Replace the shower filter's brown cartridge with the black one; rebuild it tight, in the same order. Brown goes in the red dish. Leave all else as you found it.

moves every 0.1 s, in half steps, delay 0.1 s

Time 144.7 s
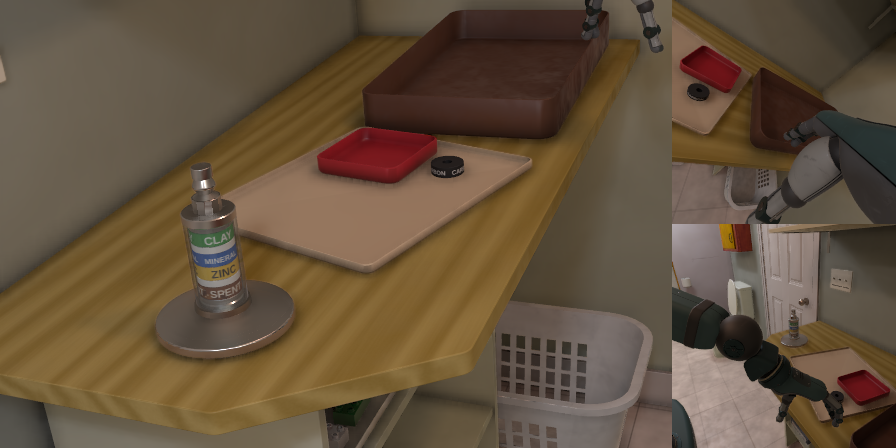C525 R589599595499600500444500583096t515488623i521606624m504606625e657518505

hold
Rm500498500
Ri498500500m500481499
Ri496500500m500456485
Ri495500500m501445462
Rm502458456
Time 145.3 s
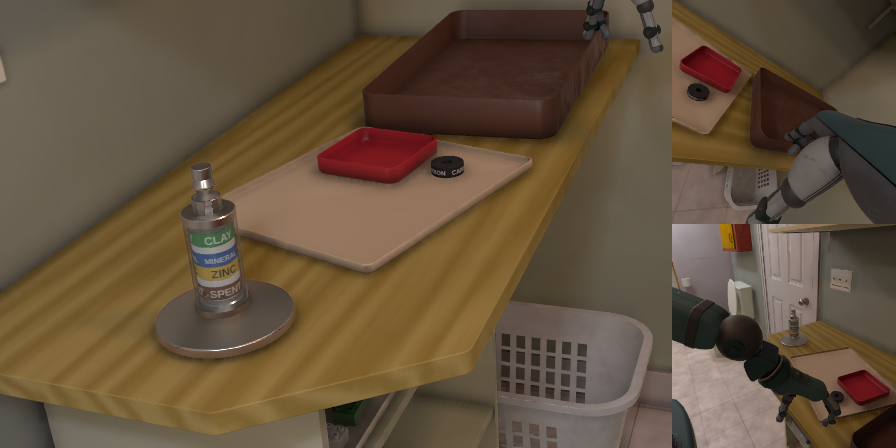C525 R589599595499600500444500583092t515488623i519606624m504585623e657518505

Ri498500500m502481468
Rm501495486
Rm501499493
Rt500501500i499499500m500500495
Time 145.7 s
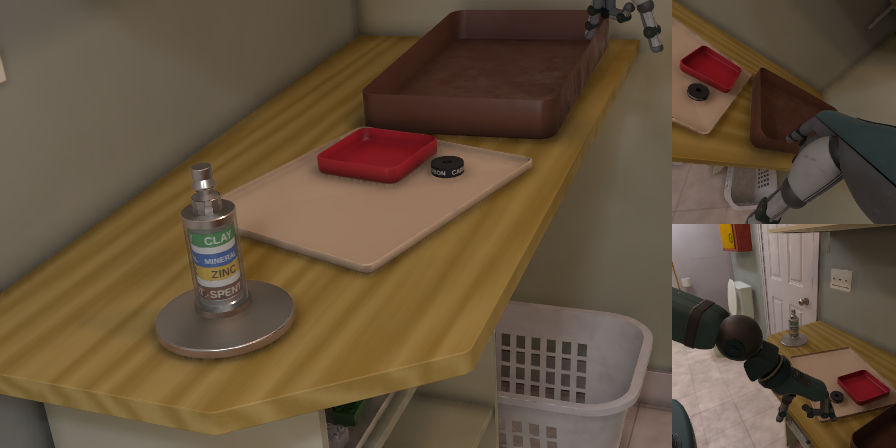C525 R589599595499600500444500583072t515488623i516605624m506544578e657518505

R490498495500496500500t500511501i499489501m500500497
R475496486500492500500t500514501
R455494474500484500500t500515501i500486501
R431492457500476500500t500513500i500487500
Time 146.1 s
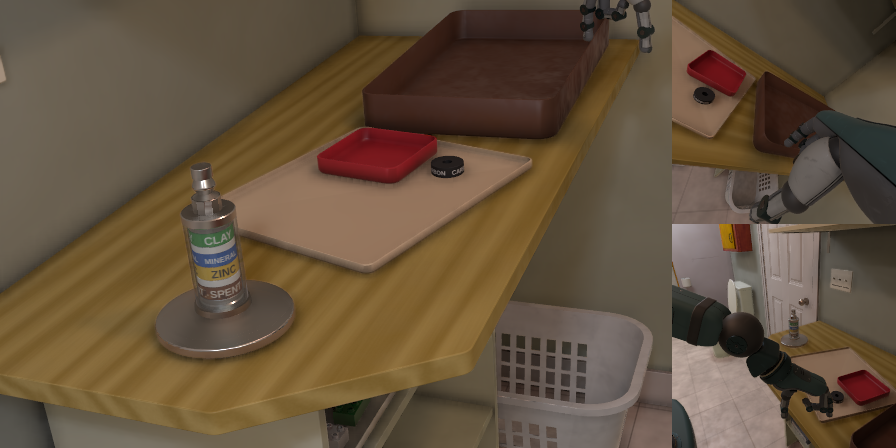C525 R585598593499600500440500580055t515499624i515595625m506544575e657517505

R419490444500472500500t500513500i500487500
R417488435500470500500t500513500i500488500
R418486424498470501500t500512500i500488500
R420486417498470501500t500499500i500498500
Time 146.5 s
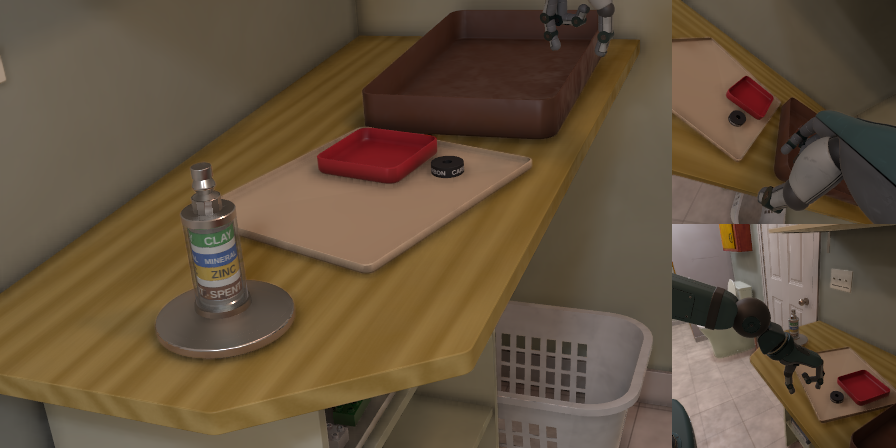C525 R569596581500600500424500565032t515515624i515579625m506544575e657517509

R426488411501470502500t500504499i501495499m500500499
R433488407501470502500t500502500i500497500m500500499
R441488403498470501500m499500500
R445488397498470501500t500503500m500500501
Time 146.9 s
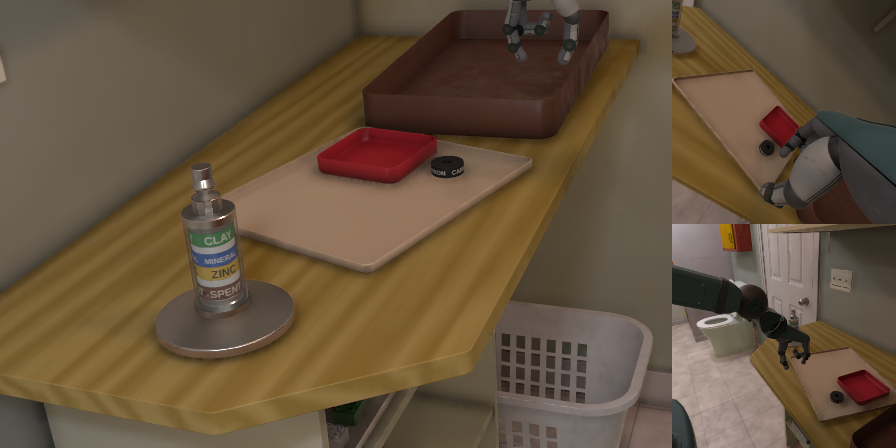C525 R555593563500600500412500547025t515519624i515573625m506543574e657517513

R452486393498470501500t500505499i500495499m500500499
R462488390500470500500t499500500i500499500m501500500
R469488392500470500500t500505499i501494499m500500499
R476488395498472501500t500499500i500501500m500500501
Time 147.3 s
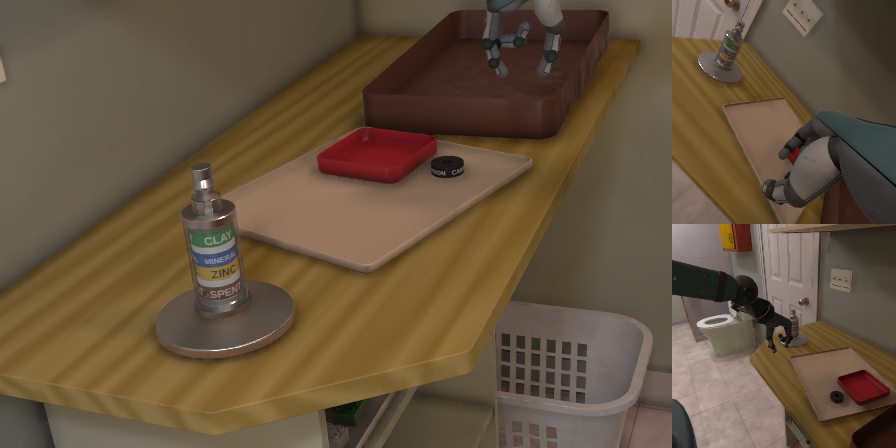C525 R546591545500600500404500528020t515522624i515570625m506543573e657517515

R485490411498478501500i500502500
R491494434498484501500t500498501
R494496458498490501500
hold
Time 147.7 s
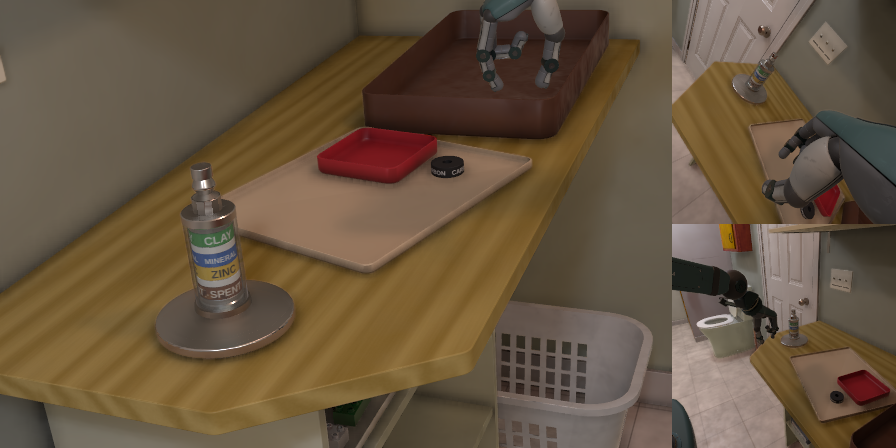C525 R542589526500600500401500511021t515521624i516572625m506543574e657517517

hold
hold
hold
hold
B501500502
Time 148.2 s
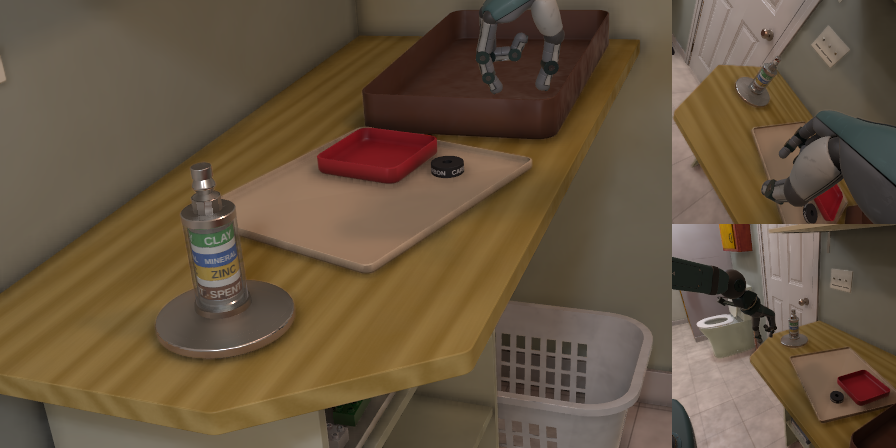C525 R542588525500600500400500510022t515521625i515572625m506543574e657517517

B509500512
B521501530
R496502499 B533501546
B538502553
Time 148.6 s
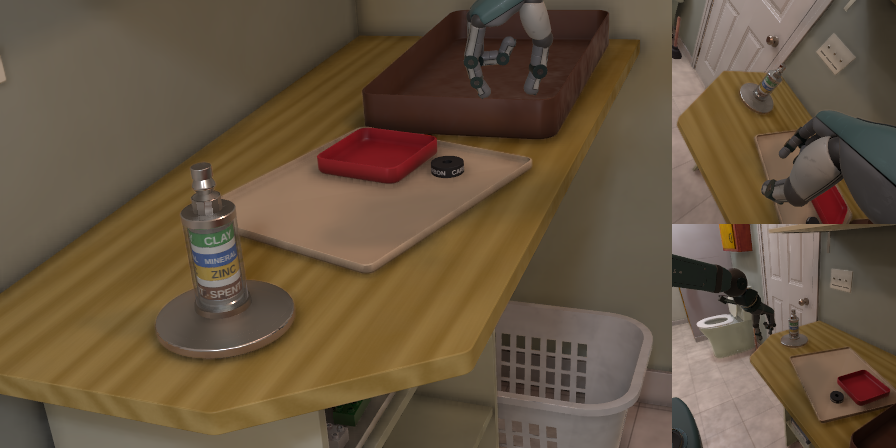C525 R536588519500600500400500504022t515521625i515572625m506543574e653517518

B537502551
B528501540
B515500520
hold
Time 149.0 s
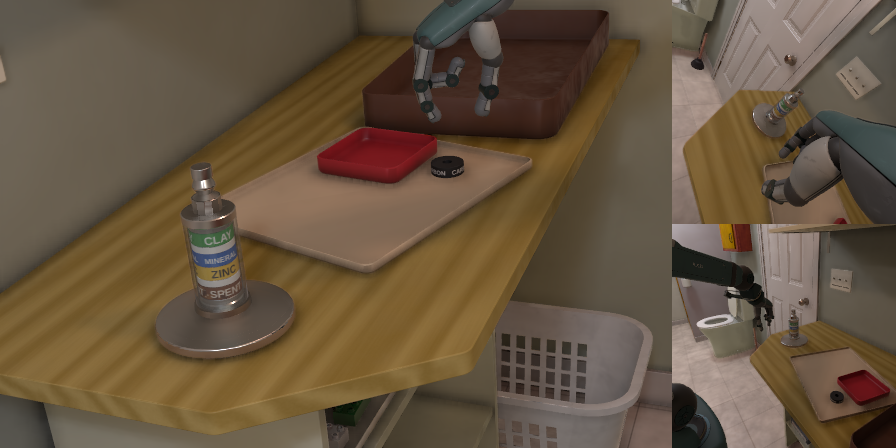C525 R522589506500600500400500490022t515521625i515572625m506543574e638517522

R504498501
hold
hold
hold
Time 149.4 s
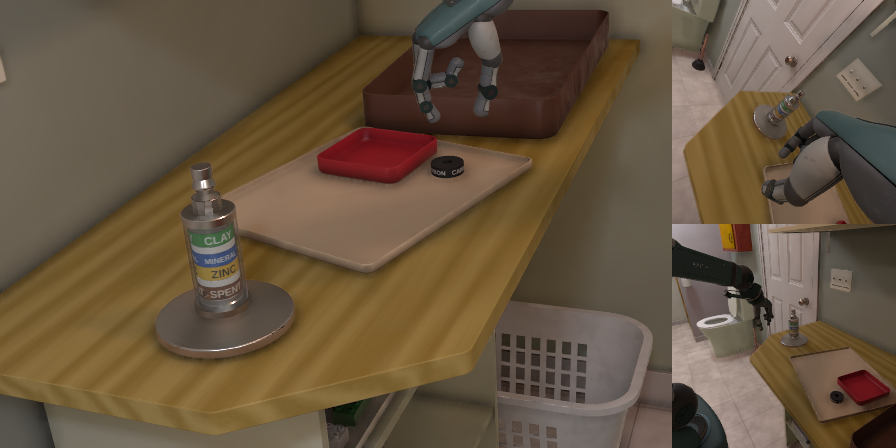C525 R523589506500600500400500490022t515521625i515572625m506543574e637517522

R498500501
R483498499
R465496495
R441494490
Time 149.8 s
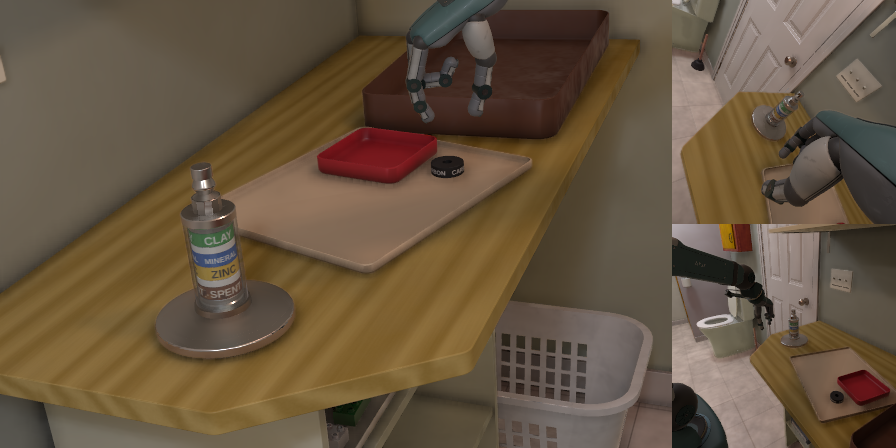C525 R520588506500600500400500490022t515521625i515572625m506543574e635516522

R421492487
R408492485500498500500
R402492485
R402492485
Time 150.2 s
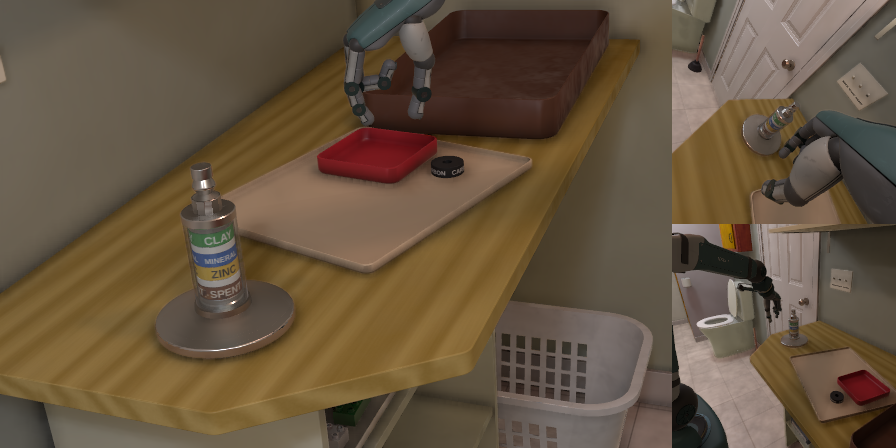C525 R502586503501600500401501489022t515521625i515572625m506543574e619516520

R400492485
R400492485
R400492485
R402494485
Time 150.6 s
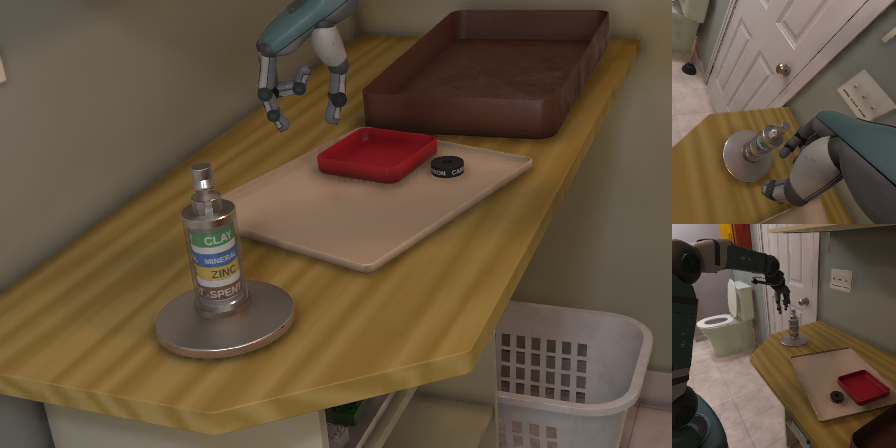C525 R480585500501600500401501489022t515521625i515572625m506543574e598521517

R402496487501498504500
R406500486
R415504487
R437508491
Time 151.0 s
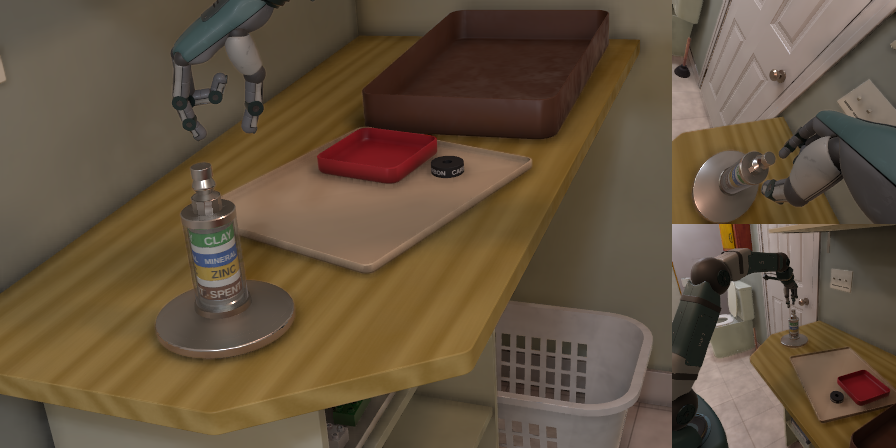C525 R459584497501600500401501488022t515521625i515572625m506543574e578532515

R461510495
R482506497
hold
hold
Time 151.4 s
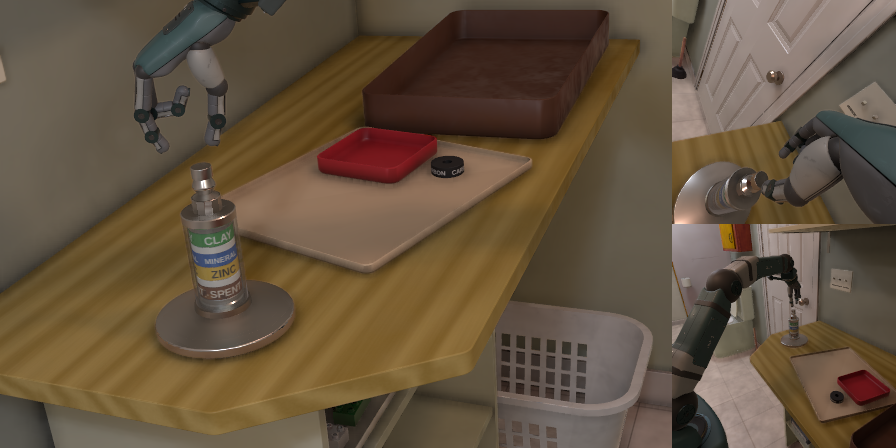C525 R452586496500600500401500488022t515521625i515572625m506543574e568540514

hold
hold
R502510501
R505520503
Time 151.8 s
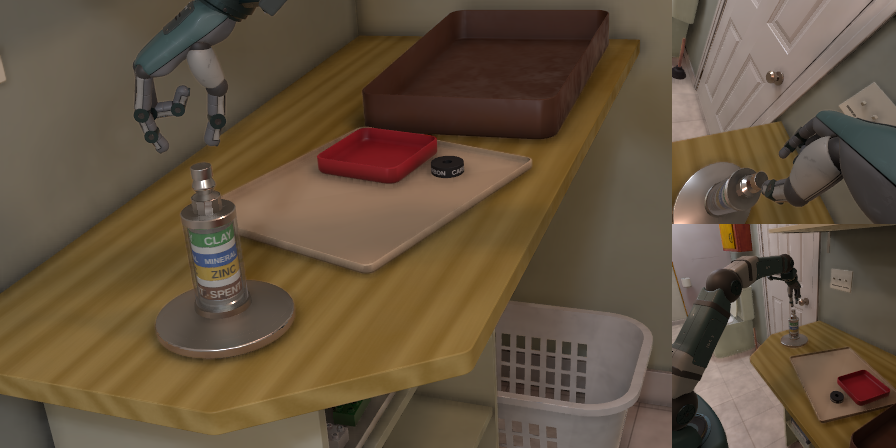C525 R452586496500600500401500488022t515521625i515572625m506543574e568540514

R507526502
R506530500
R506530500
R506524500
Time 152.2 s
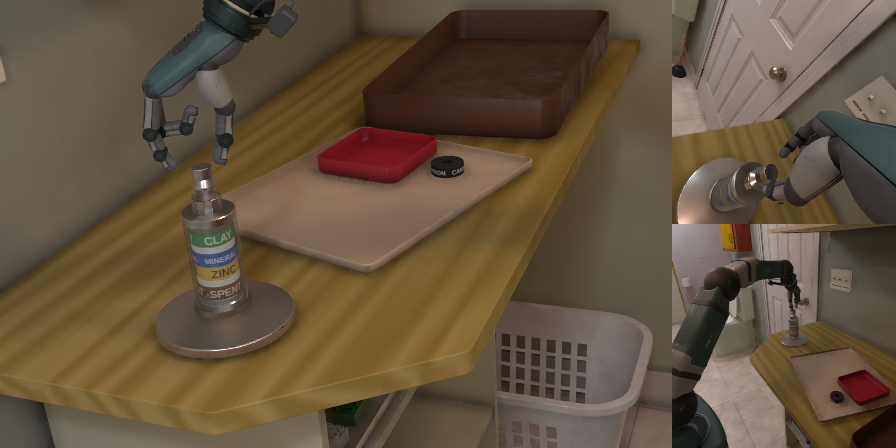C525 R453592496500600500401500488022t515521625i515572625m506543574e570539514

R504512501
hold
hold
R500500500t500506500i500497501
hold
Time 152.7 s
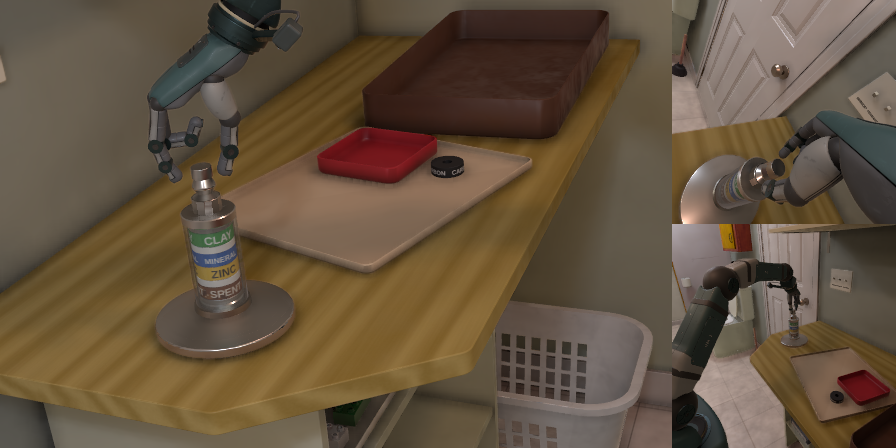C525 R454595496500600500401500488021t515521625i515572625m506543574e570538514

Rt500506500i500496500
Rt500505500i500493500
Rt500505500i500493500
Rt500499500i500494500
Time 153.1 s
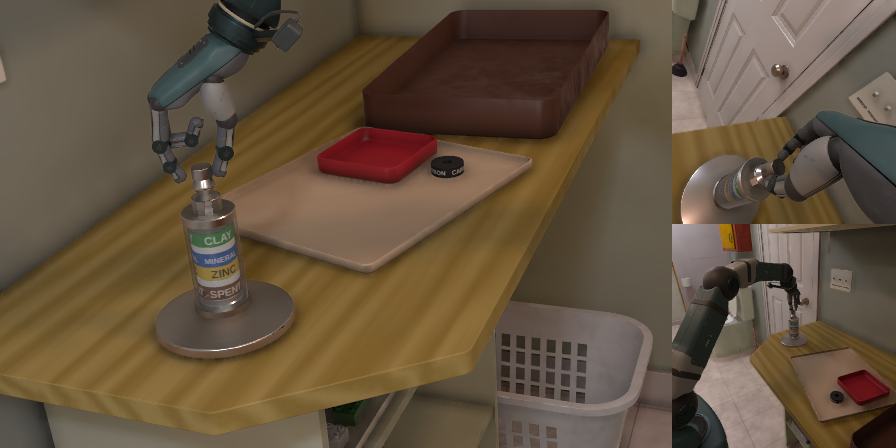C525 R454595496500600500401500488012t515528625i516566626m506543574e570538514

Rt500499500i500493500
Ri500493500
Rt500504499i500496499
Rt500510498i501492497m500500498
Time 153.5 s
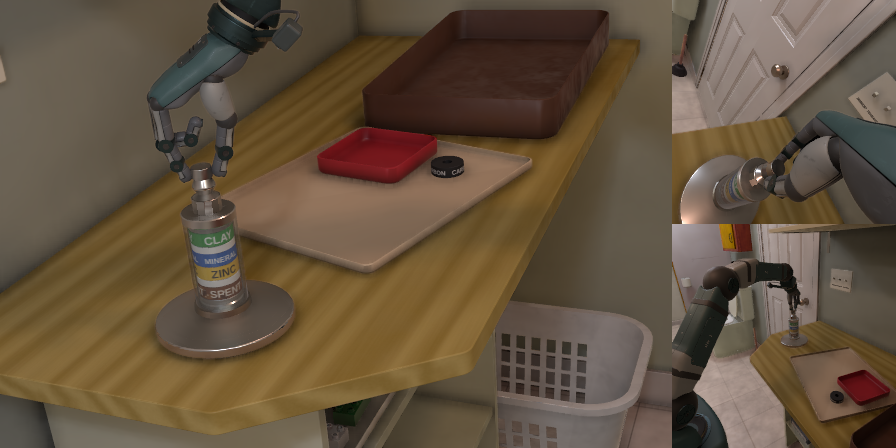C525 R454595496500600500401500488010t515527625i515561627m506543574e570538514

Rt501515496i502488495m500500497
Rt502517495i503485494
Ri503484494m500500497
Rt502517495m500500497
Rm500500497
Rm500500497
